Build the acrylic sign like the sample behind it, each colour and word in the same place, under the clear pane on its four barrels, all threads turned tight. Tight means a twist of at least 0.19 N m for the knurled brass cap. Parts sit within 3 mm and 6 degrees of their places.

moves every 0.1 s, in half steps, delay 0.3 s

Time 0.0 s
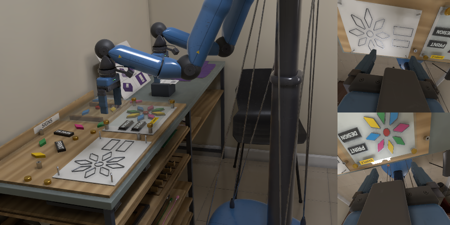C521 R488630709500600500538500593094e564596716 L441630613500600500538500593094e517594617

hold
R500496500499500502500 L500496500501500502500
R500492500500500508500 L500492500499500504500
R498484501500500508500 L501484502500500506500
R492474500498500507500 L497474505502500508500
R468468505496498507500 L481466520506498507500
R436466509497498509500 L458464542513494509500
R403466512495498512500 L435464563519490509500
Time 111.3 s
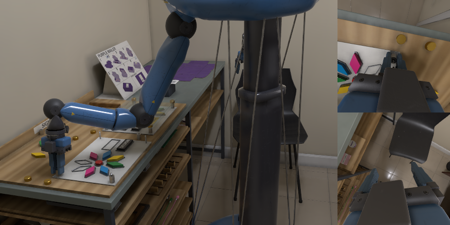C521 R603644787500587550594483529094e601643695 L394672566495598483405500531018e470634601

L500488500
L500476500
L497460503500504500500
L493452511502510499500
L477466534504526499500
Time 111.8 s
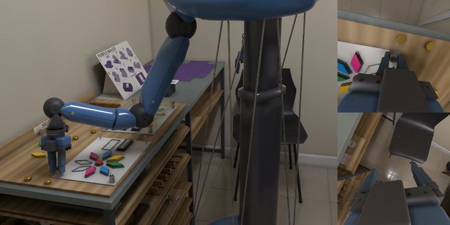C521 R603644787500587550594483529094e601643695 L394671566495598483405500531026e470634601

L458486561503546497516
L441496582501564498500
L431500596503574497500
L426500602502580499500
L426500602502580501500
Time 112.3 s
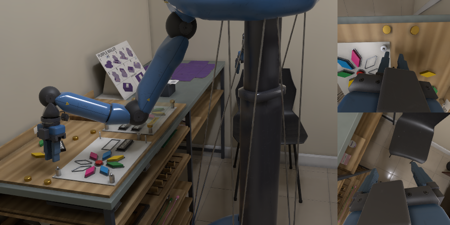C521 R603644787500587550594483529094e601643695 L387663576492599486417501556026e466631602

L431502596501576504500
L437506588499568504500
L454516564499550504500
L474524537501530504500
L489522514501514502500
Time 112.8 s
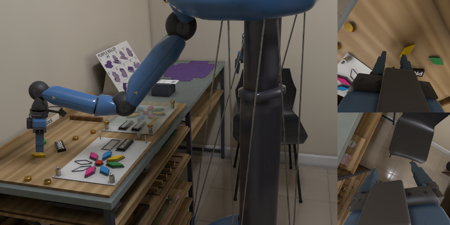C521 R603644787500587550594483529094e601643695 L367663602485599496476500597042e454624610

L497514503
hold
hold
hold
L500514500
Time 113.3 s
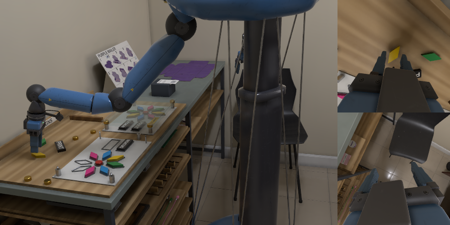C521 R603644787500587550594483529094e601643695 L361668610483599499496500600042e450621613

L500526500
L501526502
L501522502
L500516500
L501508498500500500480
L502504499
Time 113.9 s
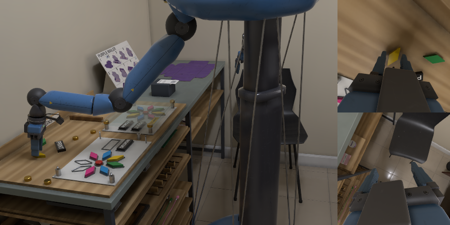C521 R603644787500587550594483529094e601643695 L361672610483599499496500600042e451622613

hold
L500500500
hold
hold
L500496500500500500493
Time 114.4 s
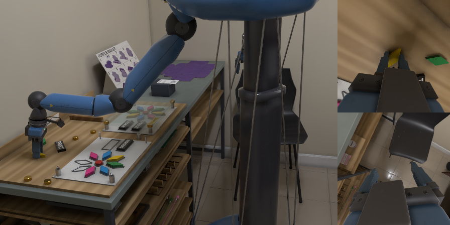C521 R603644787500587550594483529094e601643695 L361675610483599499496500600028e451622613

L500488500
L500476500500500500504
L505460496
L515452493
L540466482
L570486469500498500500
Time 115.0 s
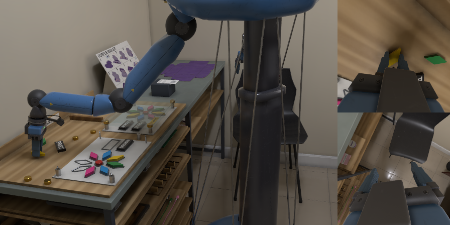C521 R603644787500587550594483529094e601643695 L361672610483599499496500600027e451622613

L596498459
L613500452
L618500448
L616502448499498498500
L611506452499496498500
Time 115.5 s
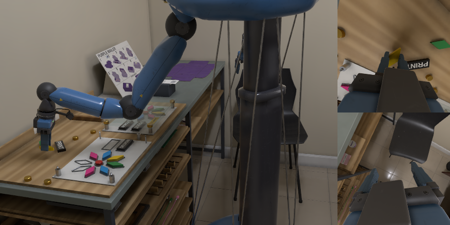C521 R602644787500587550594483529094e601643695 L376665604482598499495500600027e463630611

L598510458
L569522471
L539530482
L516526491
L504518499
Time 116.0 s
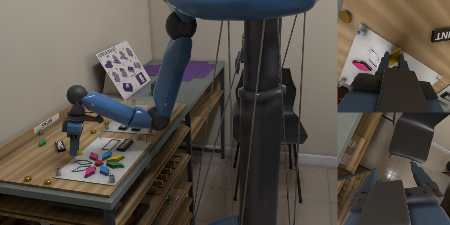C521 R603644787500587550594483529094e601643695 L406666591482598499493500600027e487641609

L500508500
hold
hold
L500504500
L500510500
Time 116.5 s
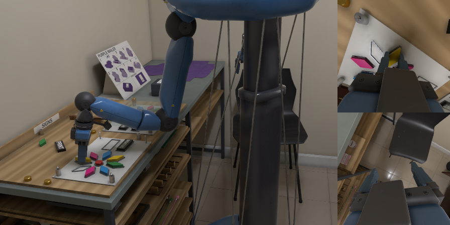C521 R603644787500587550594483529094e601643695 L411672589483599498493500600027e493643610

L500512500
L502508499500500500510
L502504499500500500508
hold
hold
